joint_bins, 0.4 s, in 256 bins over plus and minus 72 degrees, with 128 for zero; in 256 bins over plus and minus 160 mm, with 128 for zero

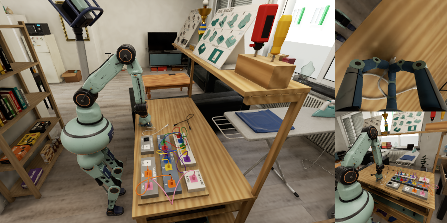R joints 3 38 134 95 25 -113, 356 86 845, 11 41 -91, 95 22 22, 4, tips 0 -14 133, 3 1 127, -10 8 133. Torso joints 316. Base. Camera 358 -978 1580, 13 86 -50, 99 -15 0

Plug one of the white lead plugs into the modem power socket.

128 128 128 128 128 128 0 128 128 128 127 128 128 128 128 128 128 128 128 128
